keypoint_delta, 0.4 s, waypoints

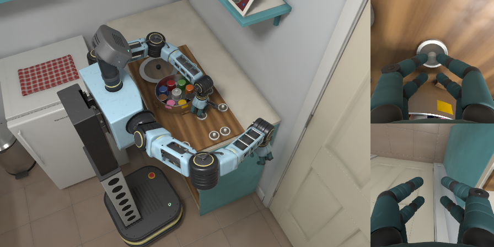R 268 1187 675, 9 99 6, -53 0 85, 26, tips 19 -21 131, 19 21 131, -19 21 131, -19 -21 131. L 25 1293 1001, -9 99 6, -56 0 -83, 12, tips 19 14 131, 19 -14 131, -19 -15 131, -19 15 131. Base. Camera 1337, -3 81 58, 100 4 0

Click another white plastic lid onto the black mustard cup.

R501500501495500503500500495t500500499i500500499m500500499r500500499 L500488501506499510493499491t500496499i500507498m500507498r500493498 B500499500
